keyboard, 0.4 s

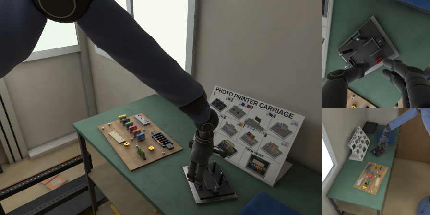R 142 646 687, 3 99 17, -48 16 -86, 31, tips 0 -28 177, 15 26 178, -15 26 178. Base. Camera 736, 0 47 88, 100 1 0

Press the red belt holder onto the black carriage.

> a6 f11 s2 i2 q18
